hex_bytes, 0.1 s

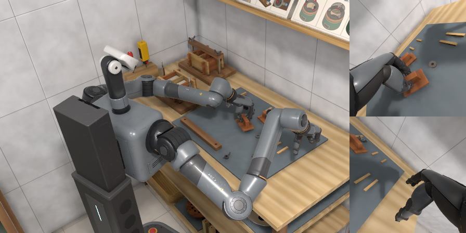R 378 1044 1135, 0 100 0, 78 0 63, 90, tips 16 -8 123, 28 97 126, 6 101 125, -13 41 67. L 189 1102 1408, 1 100 1, -95 2 -30, 13, tips 16 -31 123, 25 -59 125, 6 -60 124, -13 -40 61. Base. Camera 1163, -7 60 80, 99 12 0

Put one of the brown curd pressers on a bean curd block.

8008008008008008000E28008008008008008008008008008008008007FE7FC7C5800800800FFA8008008008008008008008008008007F97EC800800800
